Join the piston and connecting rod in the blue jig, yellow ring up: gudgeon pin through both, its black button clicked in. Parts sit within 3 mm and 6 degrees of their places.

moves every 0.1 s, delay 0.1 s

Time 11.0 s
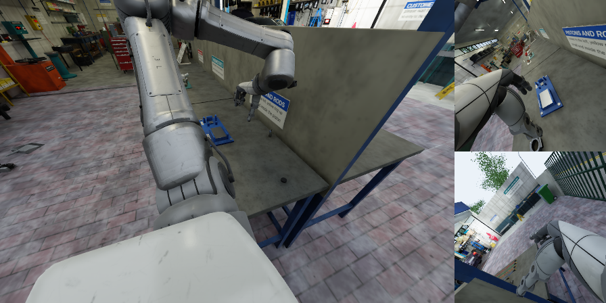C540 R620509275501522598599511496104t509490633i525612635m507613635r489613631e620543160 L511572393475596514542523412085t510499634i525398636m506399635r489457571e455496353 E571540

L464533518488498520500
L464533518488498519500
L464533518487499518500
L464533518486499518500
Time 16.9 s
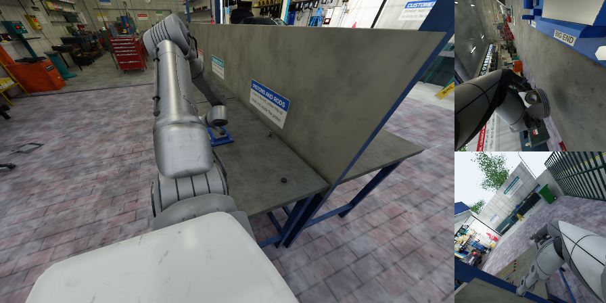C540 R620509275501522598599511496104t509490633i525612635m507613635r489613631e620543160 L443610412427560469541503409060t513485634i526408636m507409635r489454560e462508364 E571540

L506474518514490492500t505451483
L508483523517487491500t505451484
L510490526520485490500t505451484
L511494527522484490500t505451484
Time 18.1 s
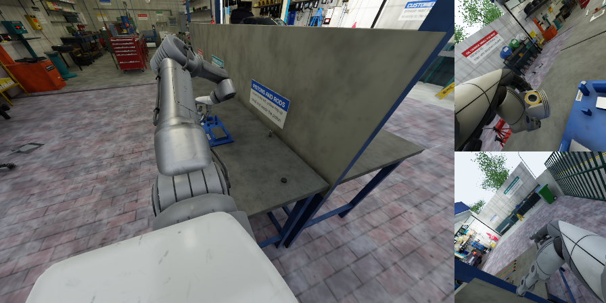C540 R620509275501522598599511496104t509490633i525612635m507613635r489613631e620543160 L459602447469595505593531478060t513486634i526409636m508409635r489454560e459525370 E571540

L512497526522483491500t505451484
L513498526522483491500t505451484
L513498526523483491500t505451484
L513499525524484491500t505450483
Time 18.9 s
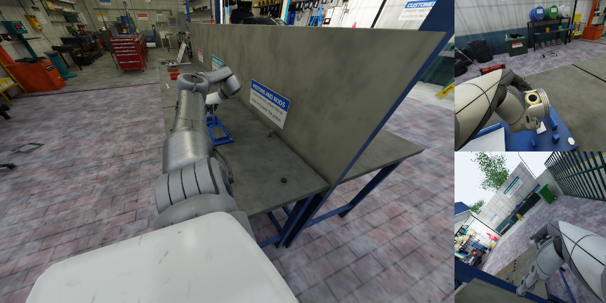C541 R620509275501522598599511496104t509490633i525612635m507613635r489613631e620543159 L469604470480585549594504533060t513486634i526409636m508409635r489454560e468547377 E571540

L503508505507497498500t505450483
L501505501504500499500t505450483
L500501499t505451484
Lt505451484
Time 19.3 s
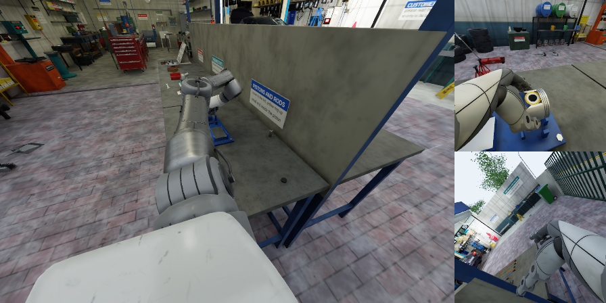C541 R620509275501522598599511496104t509490633i525612635m507613635r489613631e620543159 L470608472480582554594500535060t513486634i526409636m508409635r489454560e470550377 E571540

L499497498500500500500t505451484
Lt505450483
L499498498t505450483
L500501498501500500500t505451484
L501506498t506451484
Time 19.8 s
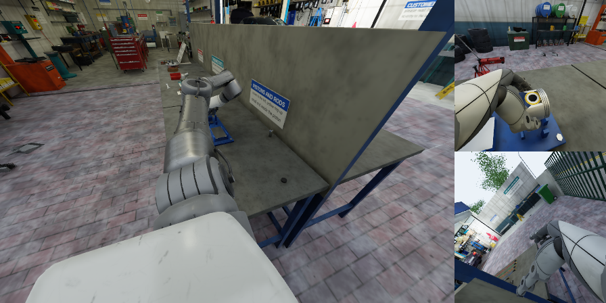C541 R620509275501522598599511496104t509490633i525612635m507613635r489613631e620543159 L470608472480582554594500535060t513486634i526409636m508409635r489454560e470550377 E571540

L501512498502500500500t506451483
L501517499t506450483
L500519498t506451484
L500517498t506451484
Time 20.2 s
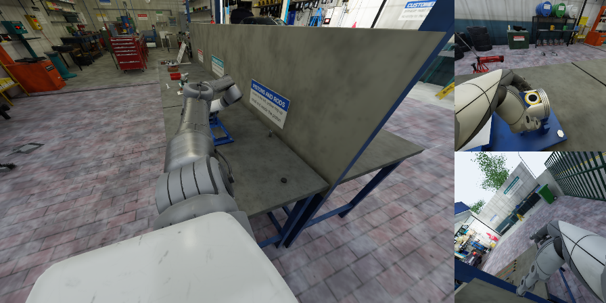C541 R620509275501522598599511496104t509490633i525612635m507613635r489613631e620543159 L471615472480581555594499535060t513486634i526409636m508409635r489454560e471554377 E571540

L499513498t506450483
L499509498t506450483
L499505498t506451483
L500505498t506451483
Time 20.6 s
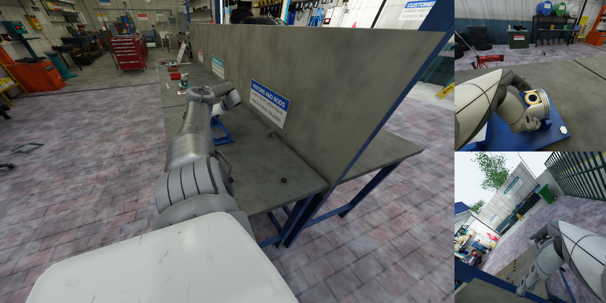C540 R620509275501522598599511496104t509490633i525612635m507613635r489613631e620543160 L471619472479581555594500535060t513486634i527409635m508409635r489454560e472557378 E571540

Lt506450483
L500503500500500499500t506451484
Lt506451484i496527496
L499503500t506451484
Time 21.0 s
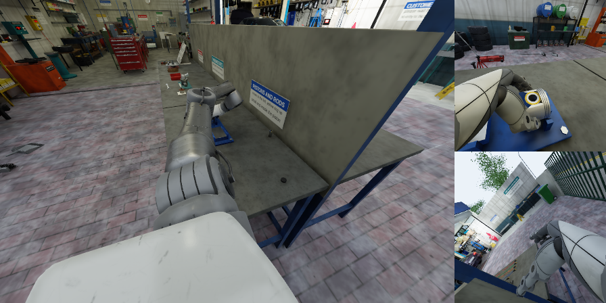C540 R620509275501522598599511496104t509490633i525612635m507613635r489613631e620543160 L471620472478580556593500536060t513486634i527409635m508409635r489454560e473558378 E571540

Lt506451484
L500502500499500500500t506450483
L500501500499499501500t506450483
L500501500498499503500t506451484
L501500500498498504500t506450484
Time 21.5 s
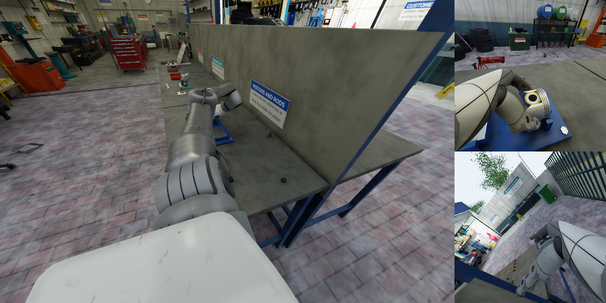C540 R620509275501522598599511496104t509490633i525612635m507613635r489613631e620543160 L471620472476580555593503537060t513486634i526409636m508409635r489454560e476559378 E571540

L501499499t506450483
L500500498t506451483
Lt506451483
Lt506451483
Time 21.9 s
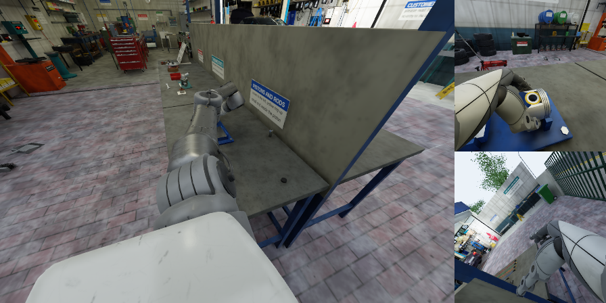C540 R620509275501522598599511496104t509490633i525612635m507613635r489613631e620543160 L471620472472580553592506538060t513486634i526409636m508409635r489454560e479560378 E571540

L499500498t507450483
Lt507450483
L499501498t504461490i498520497m499520495
Lt501486499i499507500m500507499
L499501498t500501500i500499500m500500501
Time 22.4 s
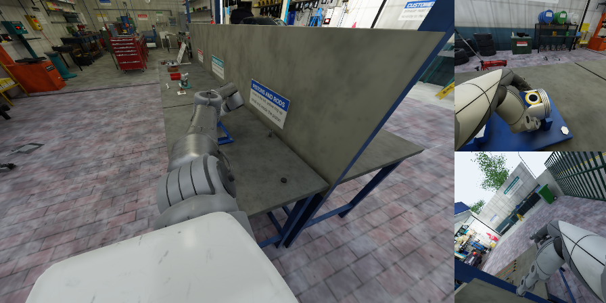C540 R620509275501522598599511496104t509490633i525612635m507613635r489613631e620543160 L471621472472580553592506538061t512486634i526409635m508409635r489454560e479560378 E571540

Lm500499500
Li500499500
Lt500499500i500499500m500499500
Lt500502500i500497500m500497500
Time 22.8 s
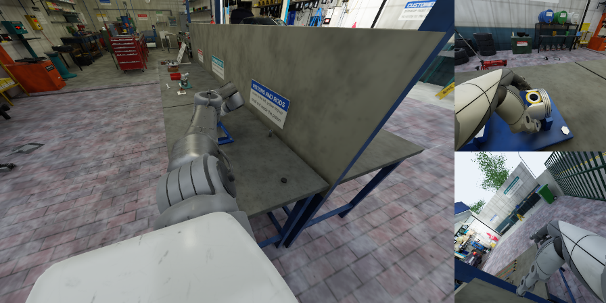C540 R620509275501522598599511496104t509490633i525612635m507613635r489613631e620543160 L471621472473580553592506538065t512488634i526407636m508407636r489454560e479561378 E571540

L500496496t499506499i500493500m499493500r500501503
L501492494t498510500i500490500m499491500r500502506
L503486491t499509500i500490500m499491500r500502508
L505481488t499505500i500495500m499496500r500501506
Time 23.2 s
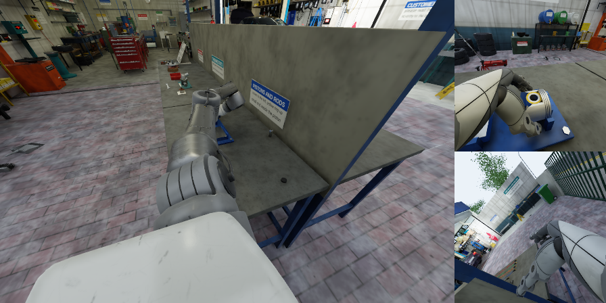C541 R620509275501522598599511496104t509490633i525612635m507613635r489613631e620543160 L472620471473580553592506538081t511496634i526398636m507399636r489456565e477560378 E571540

L505480486t500501500i499500500r500501505
L505481488499500500500i499503500m500502500
L504486491t500499500i500503500m500503500
L502491494i500502500
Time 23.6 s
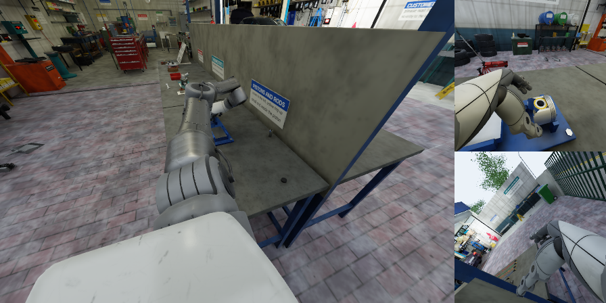C540 R620509275501522598599511496104t509490633i525612635m507613635r489613631e620543160 L474612467472580553592507538085t511499634i525397636m507397636r489457571e472553378 E571540

L500495497i500502500m500503500
Li500503500
hold
Li500501500
L499498498
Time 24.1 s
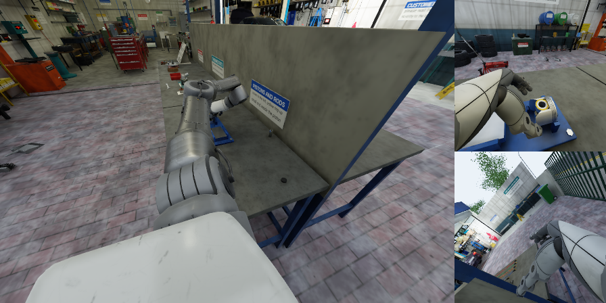C540 R620509275501522598599511496104t509490633i525612635m507613635r489613631e620543160 L475611466472581552592507538081t511498634i526400636m507401636r489457571e471552378 E571540

L499495496
L499490493499500499500
L499486484497500498500
L499483473494499497500t500498500i500501500m500501500
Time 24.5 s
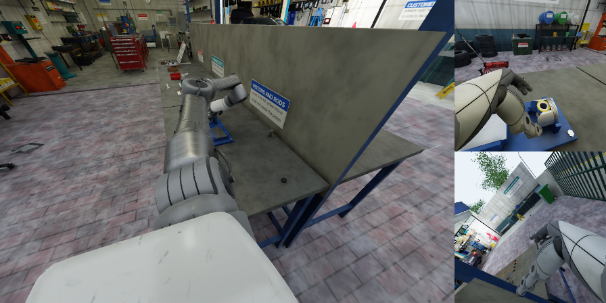C541 R620509275501522598599511496104t509490633i525612635m507613635r489613631e620543159 L475608463473582551592506538081t511497634i525400636m507401636r489457571e468548377 E571540

L499486460491499495500t501495500i500504500m500505500
L499491449488498494500t501492500i500508500m500508500
L499495442486498493500t502490500i500510500m500510500
L499496440485498492500t502489501i500510500m500511500
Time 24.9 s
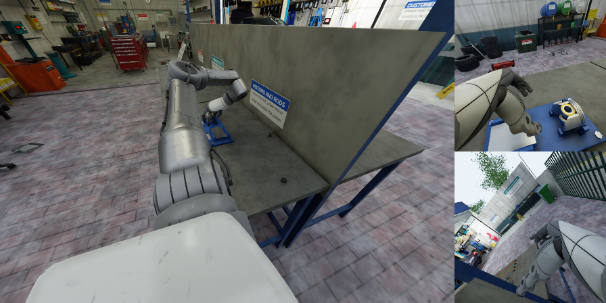C540 R620509275501522598599511497104t509490633i525612635m507613635r489613631e620543160 L475605443479590538592505539065t512490634i525408636m507409636r489457571e460531372 E571540

L499497439485498492500t502489501i500510500m500511500
L499498438484498492500t502491500i500511500m500507500
L499498438484498492500t500498500i500505500m500505500e502459480
L498498439484498491500t500497500i500504500m500504500
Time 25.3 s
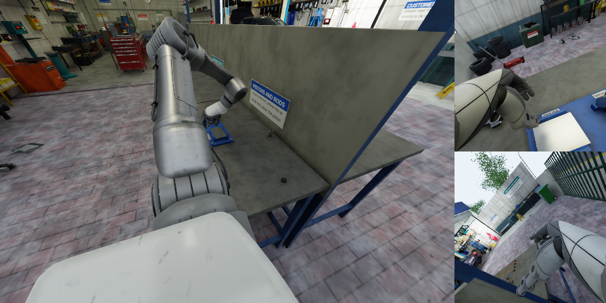C540 R620509275501522598599511496104t509490633i525612635m507613635r489613631e620543160 L475605421487597522592504540043t514479634i525420636m507419636r489457571e461514366 E571540

L498498440485498491500t500496499i500503499m500503499
L498499440485498492500t501482496i499510498m500509497r500499498
L499500442485498492500t500499500i500501500m500501500r500500501
L499503445486498492500m500498501r500500501
